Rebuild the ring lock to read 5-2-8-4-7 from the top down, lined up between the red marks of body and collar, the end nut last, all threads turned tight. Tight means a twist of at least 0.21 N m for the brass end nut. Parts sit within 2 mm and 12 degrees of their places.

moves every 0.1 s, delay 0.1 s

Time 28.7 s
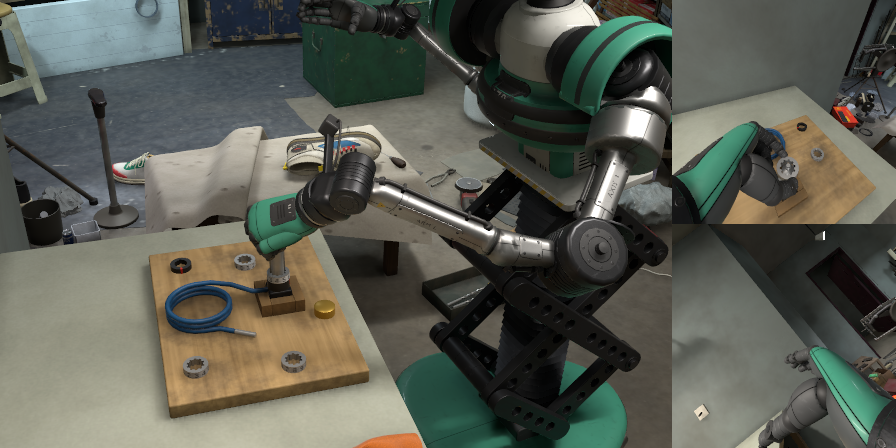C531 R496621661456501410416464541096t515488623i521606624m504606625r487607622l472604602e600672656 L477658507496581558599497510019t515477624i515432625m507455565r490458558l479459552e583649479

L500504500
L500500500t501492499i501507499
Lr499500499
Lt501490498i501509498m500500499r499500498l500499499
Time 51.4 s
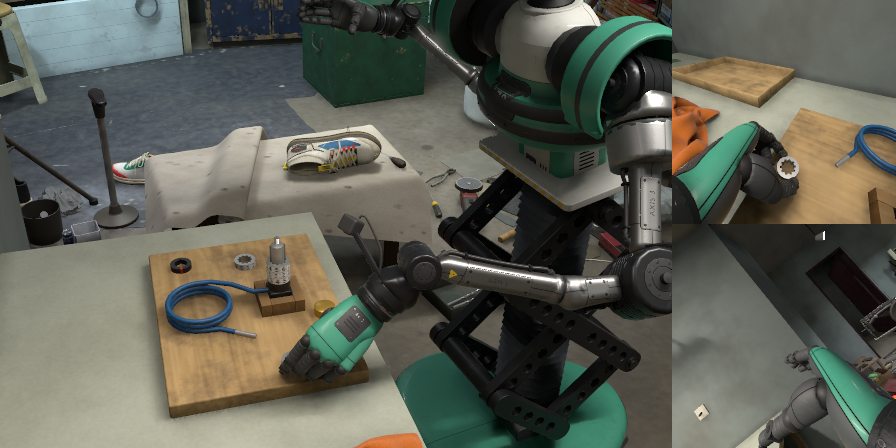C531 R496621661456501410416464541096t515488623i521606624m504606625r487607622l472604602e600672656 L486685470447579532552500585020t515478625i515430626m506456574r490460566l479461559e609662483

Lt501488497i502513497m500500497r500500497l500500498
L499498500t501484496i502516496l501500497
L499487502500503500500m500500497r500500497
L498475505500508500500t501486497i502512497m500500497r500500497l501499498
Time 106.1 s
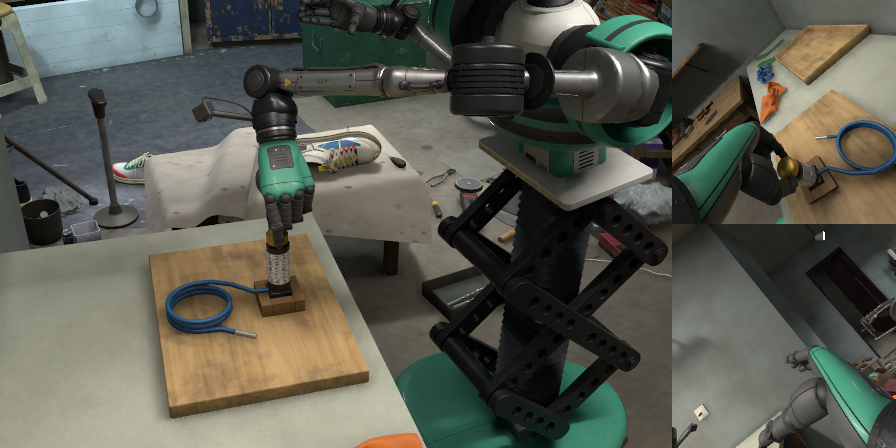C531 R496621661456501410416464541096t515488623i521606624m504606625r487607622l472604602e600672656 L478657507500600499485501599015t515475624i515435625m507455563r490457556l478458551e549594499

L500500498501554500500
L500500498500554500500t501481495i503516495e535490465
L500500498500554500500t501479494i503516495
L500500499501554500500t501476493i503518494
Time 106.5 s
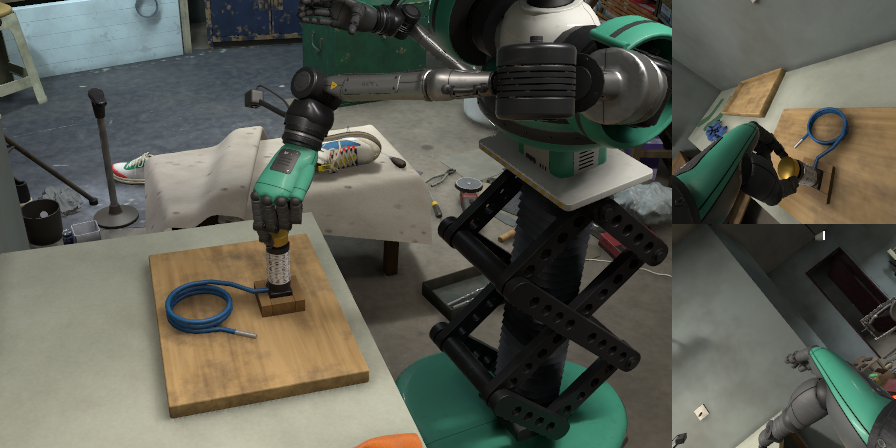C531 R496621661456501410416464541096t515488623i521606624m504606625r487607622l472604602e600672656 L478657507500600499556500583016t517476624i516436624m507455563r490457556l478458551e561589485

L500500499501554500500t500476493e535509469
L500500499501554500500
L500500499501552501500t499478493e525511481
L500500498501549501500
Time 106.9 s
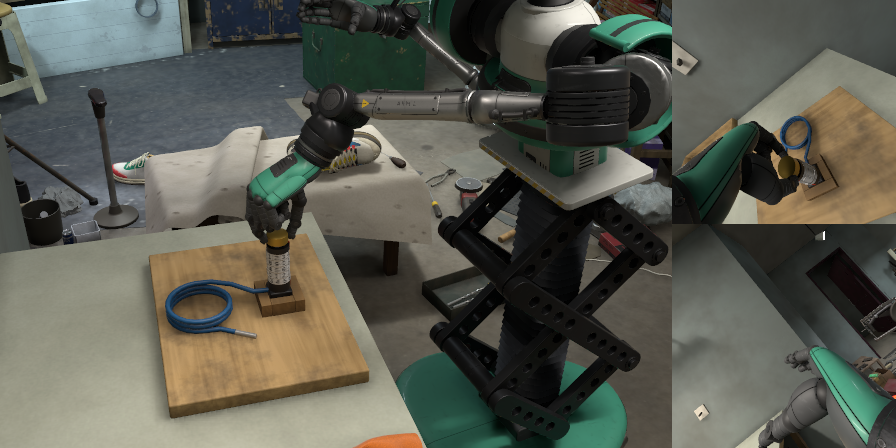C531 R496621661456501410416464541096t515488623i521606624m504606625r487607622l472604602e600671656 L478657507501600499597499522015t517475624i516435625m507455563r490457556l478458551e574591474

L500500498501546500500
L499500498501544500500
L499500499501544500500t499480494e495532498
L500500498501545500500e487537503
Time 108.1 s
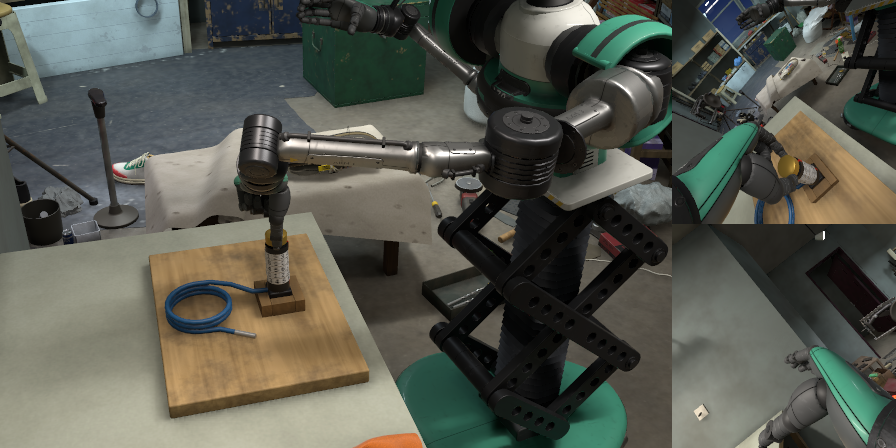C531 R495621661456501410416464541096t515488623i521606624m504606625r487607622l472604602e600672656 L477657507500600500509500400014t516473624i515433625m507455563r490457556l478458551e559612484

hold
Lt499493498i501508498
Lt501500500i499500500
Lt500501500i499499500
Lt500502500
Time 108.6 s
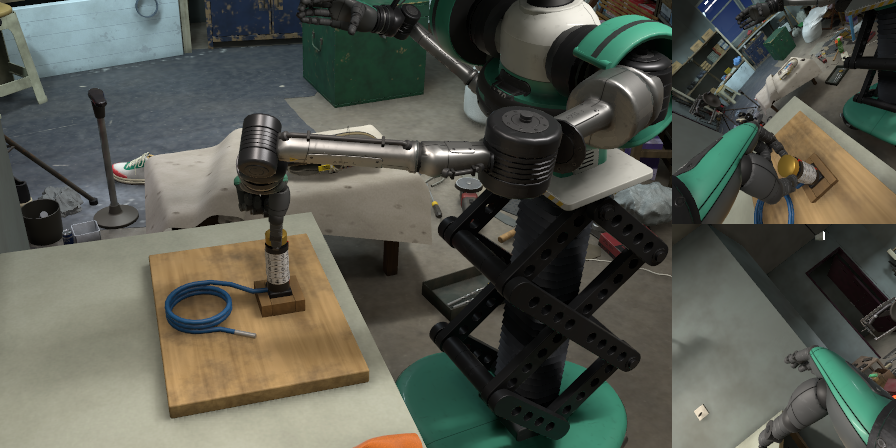C531 R496621661456501410416464541096t515488623i521606624m504606625r487607622l472604602e600672656 L478657507500600500509500400016t515474624i515432625m507455563r490457556l478458551e558612484

Lt500502500i500499500
Lt500503500i500499500
L500500500t500505500i500496500m500501504r500501504l500501503
Lm500502507
Lm500502507r500502507l501502506
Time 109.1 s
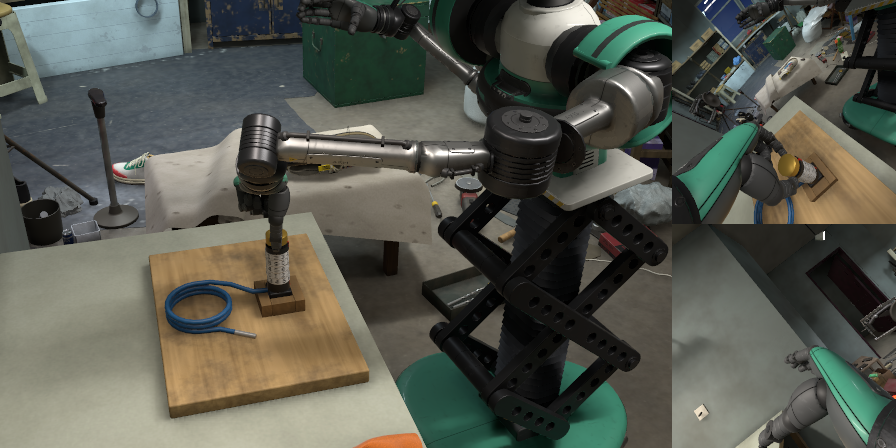C531 R496621661456501410416464541096t515488623i521606624m504606625r487607622l472604602e600672656 L477657507500600499509499400021t516478624i515428626m507455564r490458557l478459552e558612484

L500500500500499500500m500500506
L501499501500493500500r500500503l500500503e508497492
L501498501500483500500m500499503r500500502l500500502
L501498500500466500500r500500502
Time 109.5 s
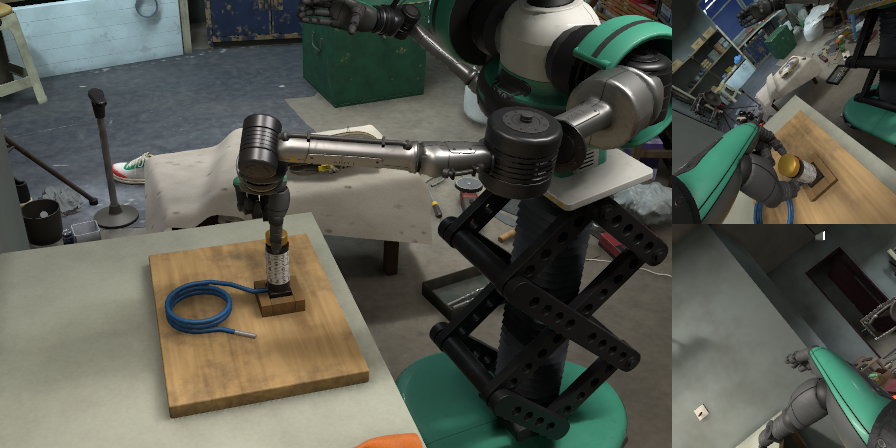C531 R496621661456501410416464541096t515488623i521606624m504606625r487607622l472604602e600672656 L477657507500600499512499401024t515480624i515426626m507457573r490459563l478461557e559612483

L501498500500451500500e541492468
L502497500500446501500r500500501l501500501
L502497501501447501500
L501497501501450501500
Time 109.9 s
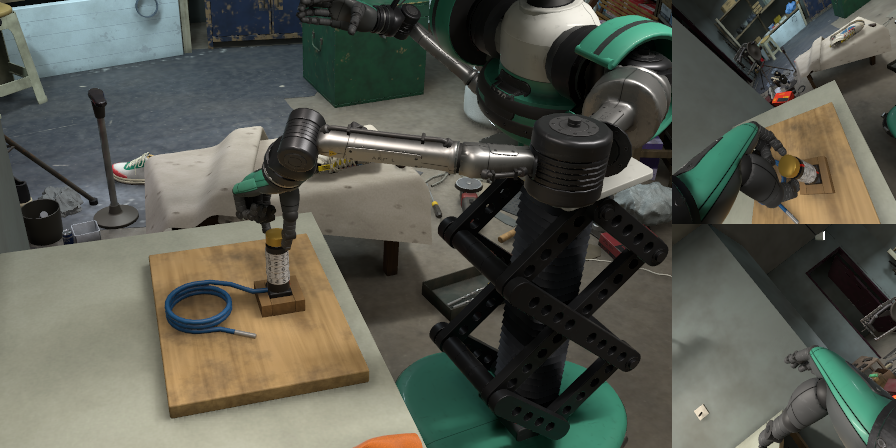C531 R496621661456501410416464541096t515488623i521606624m504606625r487607622l472604602e600672656 L478656507501600499565498424025t516480624i515426626m507456574r490459565l479461559e573608472

L500498501500452501500e513478495
L499498501500454500500
L500498501500453500500e496486504
L500498500500451500500
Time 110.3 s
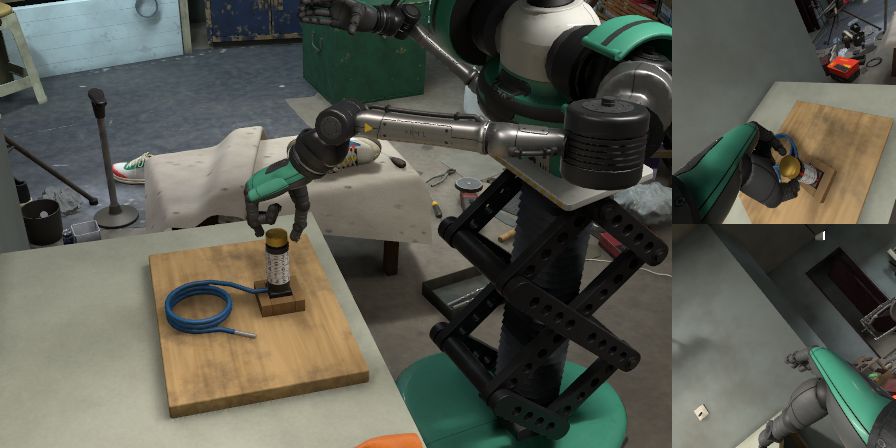C531 R496621661456501410416464541096t515488623i521606624m504606625r487607622l472604602e600672656 L478655507500600500598500481025t516480624i515426626m507456574r490459566l479461559e579601469

L500497500499448500500
L499497500499444500500
L499497500499441499500
L499497500499440499500e458496534
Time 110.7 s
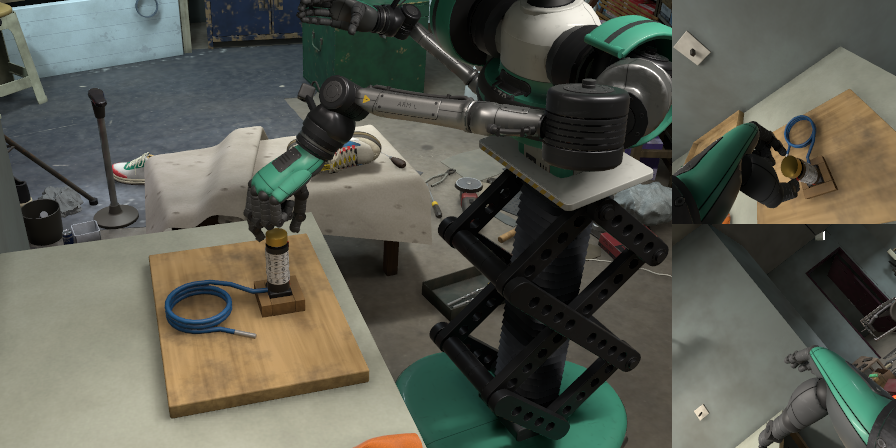C531 R496621661456501410416464541096t515488623i521606624m504606625r487607622l472604602e600672656 L478654507500600501586500550025t516480624i515426626m507456574r490459566l479461559e572597474

L500497500499440499500e458493540
L500497500499441499500
L500497500499441498500e463498546
L501499501500441498500e466498549
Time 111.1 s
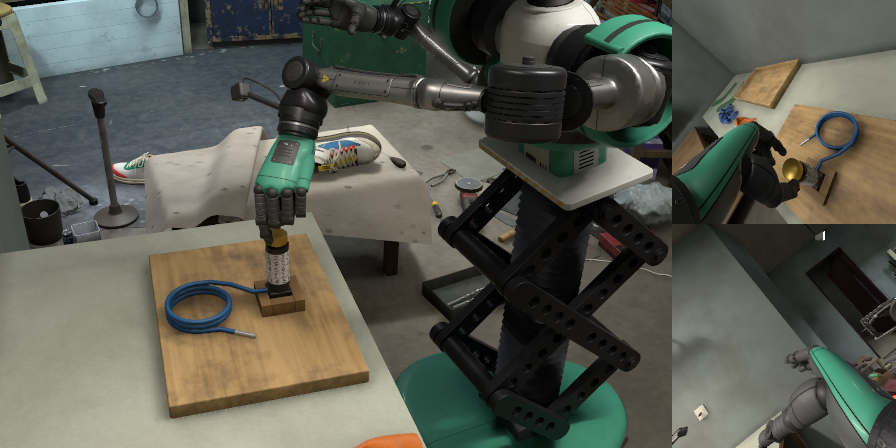C531 R496621661456501410416464541096t515488623i521606624m504606625r487607622l472604602e600671656 L477653507498600501522500598025t516480624i515426626m507456574r490459566l479461559e557596488

L500496501499453499500
L500495502499471499500
L499497505500485499500
L495497510500491499500
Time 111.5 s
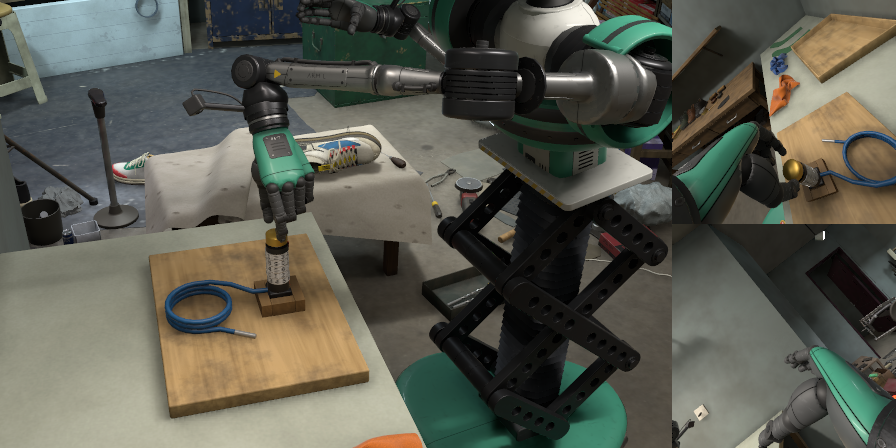C531 R495621661456501410416464541096t515488623i521606624m504606625r487607622l472604602e600672656 L477652507499600500459500591025t516480624i515426626m507456574r490459566l479461559e547596502

L492499514500494500500
L491501516
L494501511
hold
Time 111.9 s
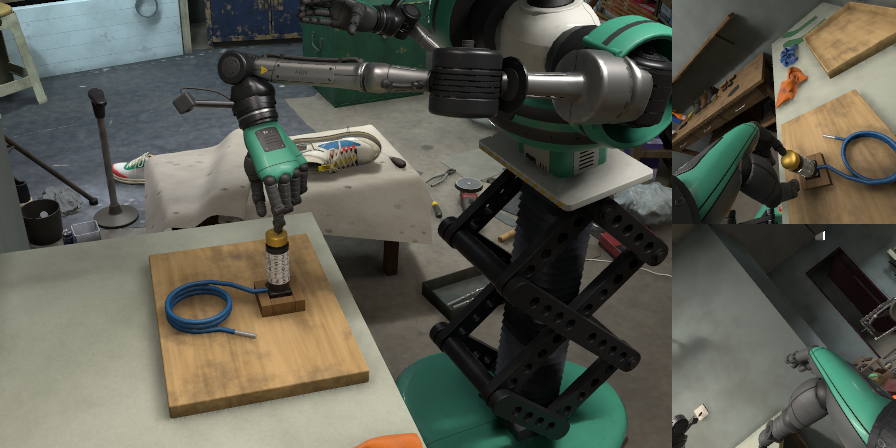C531 R496621661456501410416464541096t515488623i521606624m504606625r487607622l472604602e600672656 L475652512500600500450500587025t516480624i515426626m507456574r490459566l479461559e543598510

hold
hold
hold
hold
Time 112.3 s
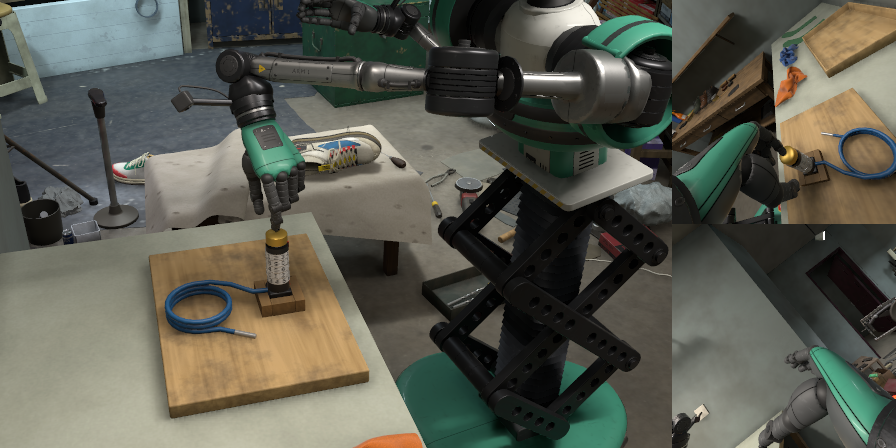C531 R496621661456501410416464541096t515488623i521606624m504606625r487607622l472604602e600672656 L474652513500600500451500587025t516480624i515426626m507456574r490459566l479461559e543599512

L500500500501500499500
L500501499
hold
L500502500
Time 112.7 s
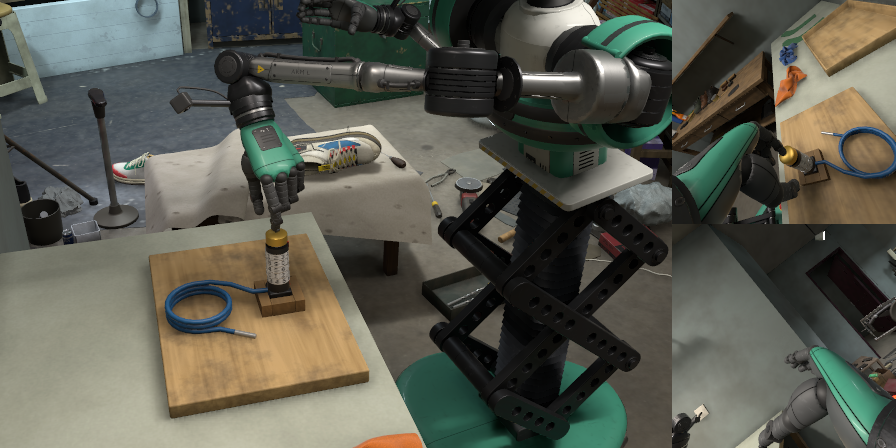C531 R496621661456501410416464541096t515488623i521606624m504606625r487607622l472604602e600672656 L474652513501600501451500587025t516480624i515426626m507456574r490459566l479461559e542599512

L500502500
L500502500
L500500500
hold
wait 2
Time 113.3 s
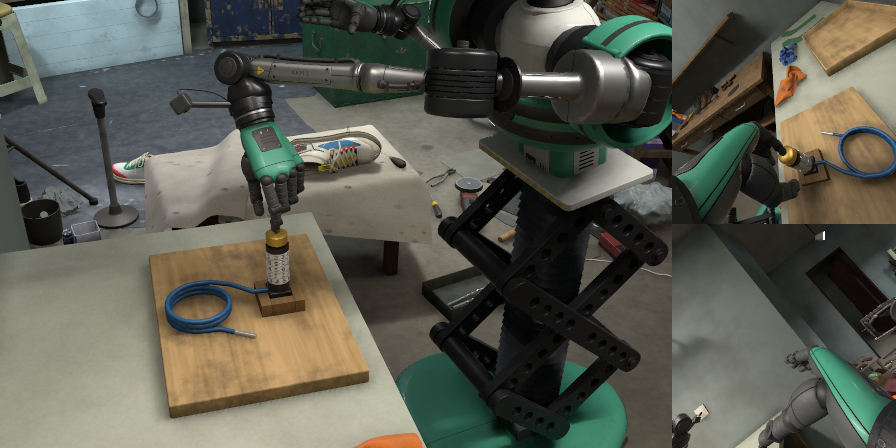C531 R496621661456501410416464541096t515488623i521606624m504606625r487607622l472604602e600672656 L474653513501600500451500587025t516480624i515426626m507456574r490459566l479461559e542599512

Li501501500
hold
L500499499500499500500
L500497496500495501500
L502496493499492501500
L506497488499490500500i499500500e502496498
L509501486500490500500e503495493
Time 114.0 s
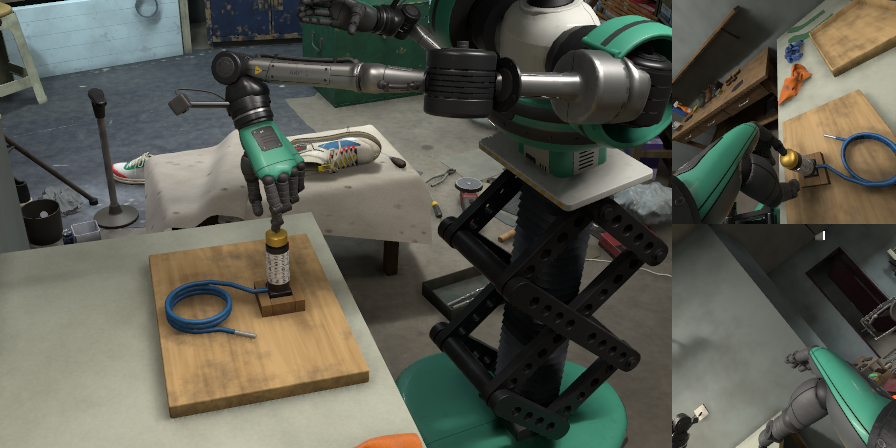C531 R496621661456501410416464541096t515488623i521606624m504606625r487607622l472604602e600672656 L474652511500600500444500583024t516480624i516426626m507456574r490459566l479461559e542599512

L508504489500490500500e502498495
L505508494500490500500e499503501
L502509498500490500500e496505507
L501508500500490500500e496505509
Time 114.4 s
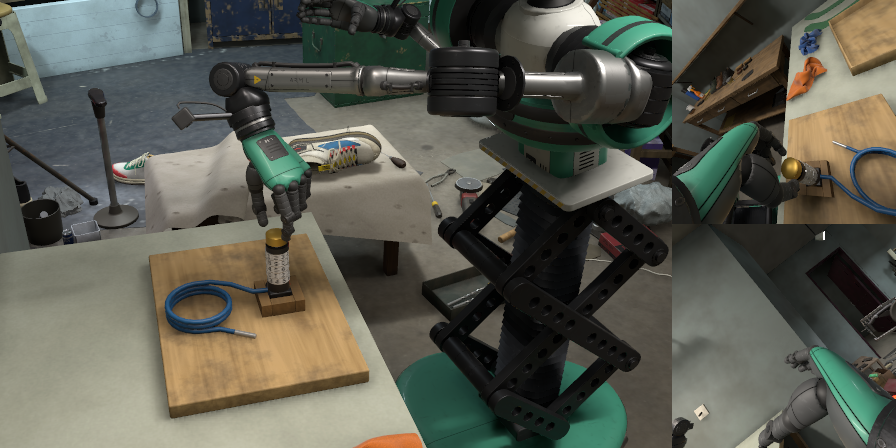C531 R496621661456501410416464541096t515488623i521606624m504606625r487607622l472604602e600672656 L477654507500600500433500574024t516480624i515426626m507456574r490459566l479461559e543599511

L500505501500490500500e497503512
L500502500500491500500e497502512
hold
hold
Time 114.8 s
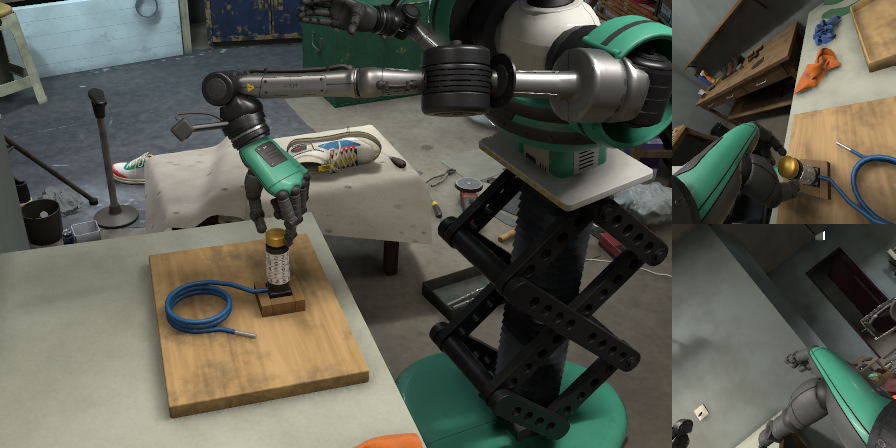C531 R496621661456501410416464541096t515488623i521606624m504606625r487607622l472604602e600672656 L477656507500600500424500565024t516480624i515426626m507456574r490459566l479461559e541600515

hold
L500499500500501500500t499496500i500505500
Lt499495500i500506500
L500498500500502500500i500506500
L500499500500502499500t500496500i500501500
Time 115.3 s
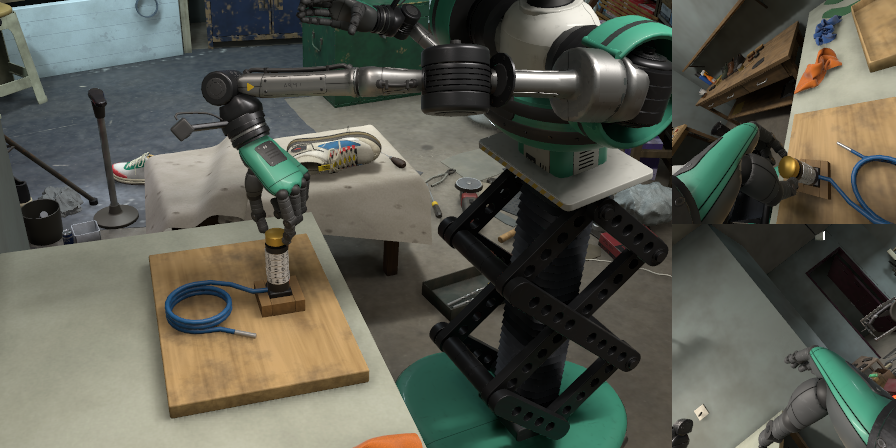C531 R496621661456501410416464541096t515488623i521606624m504606625r487607622l472604602e600672656 L477656507500600500424500565019t515477624i515430626m507456574r490459566l479461559e541600516

L500499500500504500500t500496500
L501500501500506500500t501486497i502517496m500500499r500500499l500500499
L501499500500513500500t503473491i505532488m500500497r500500497l500500497
L501500500500522500500t504466486i507538483
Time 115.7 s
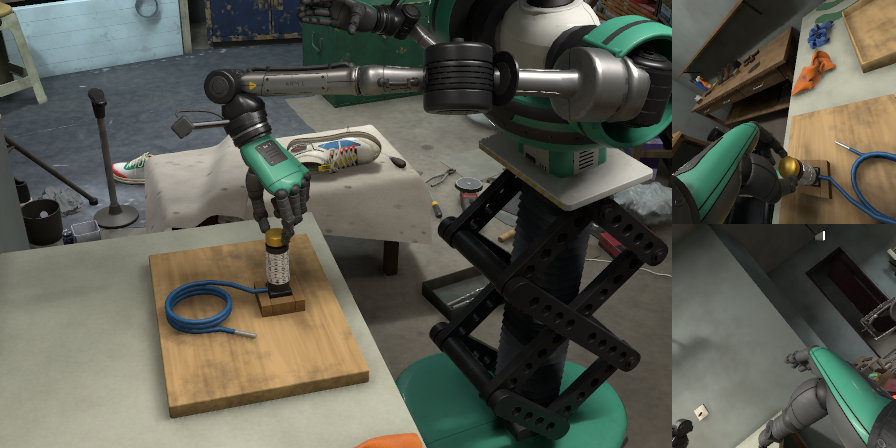C531 R496621661456501410416464541096t515488623i521606624m504606625r487607622l472604602e600672656 L477656508500600500429500570015t515474624i515432626m507456573r490459565l479461559e542599514

L500500500501536500500t502470489i506532487m500500497r500500497l501500497
L501500501501547500500t500472490i505530489m500500497r500500497
L501500501501553500500t500476492i505527491m500500497l501499498
L502500501500555500500t500480494i502523493m500500497r500500497l500500498
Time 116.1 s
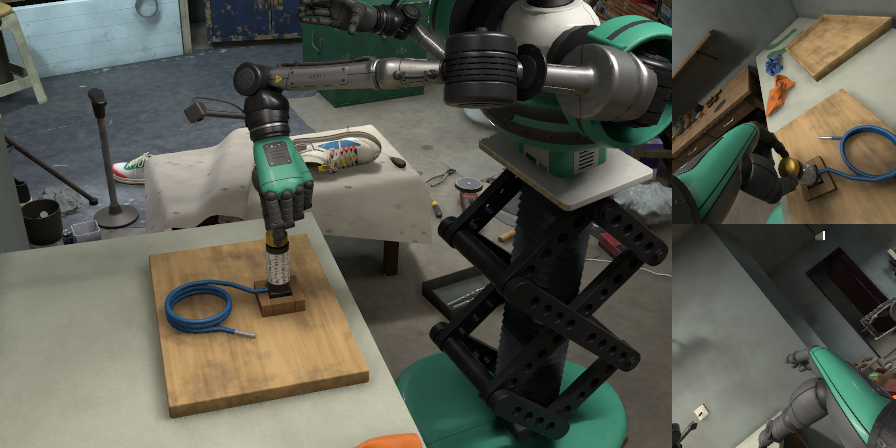C531 R496621661456501410416464541096t515488623i521606624m504606625r487607622l472604602e600672656 L477656508500600500475500597014t515473624i520433626m507456569r490460561l479460555e547592504

L502500500500555500500t502483495i497519493m500500497l500500498
L502500500501555500500t502486496i498516495m500500497r500499497l500500498e535489462
L502501500501555500500t501490498i500512497m500500497l500499498
L503500500501555500500t499491498i502510498m500500497e537500465
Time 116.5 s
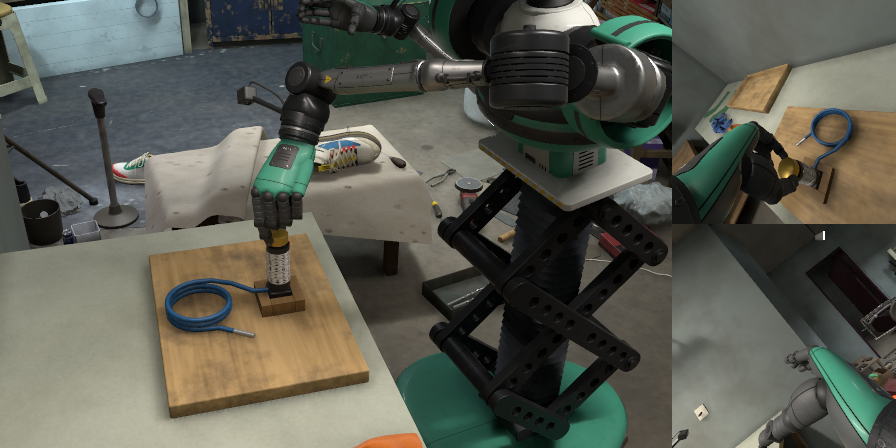C531 R495621661456501410416464541096t515488623i521606624m504606625r487607622l472604602e600672656 L477656508500600500550500587015t517474624i515433626m507456565r490459558l479460553e559586488

L503500499501554500500t498491498m500499498r499499499l500499499
L502501499501554500500i502511497l500499499e534509472
L502502499501551501500t497491498r500499499
L502501498501548501500i501513497r500499499
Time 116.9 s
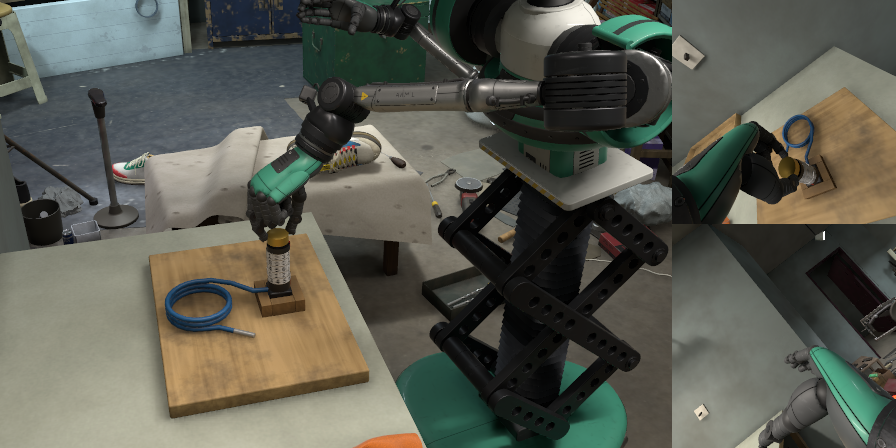C531 R496621661456501410416464541096t515488623i521606624m504606625r487607622l472604602e600671656 L478656508501600499596499528016t517474624i515432626m507455563r490458557l478459551e573588476

L501500498501545500500t498487497i502517496
L501501497501544500500t500484496i503520494
L500501498501544500500i503519494e499533494
L500501497501546500500t500486496i503517495e490539499
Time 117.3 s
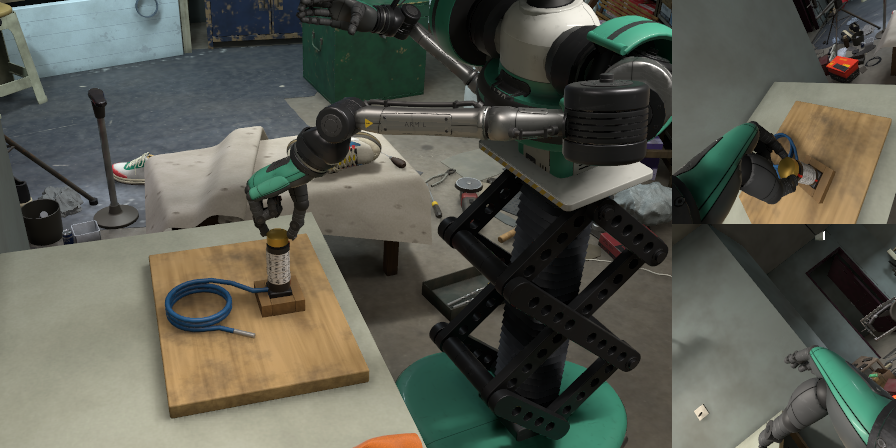C531 R496621661456501410416464541096t515488623i521606624m504606625r487607622l472604602e600672656 L478655508500600499594500466015t516474624i515433626m507455563r490457556l478458551e579595470

L500501496502549499500t498488497i502515496
L500500497502552499500
L500500498501551499500
L500501499501535500500
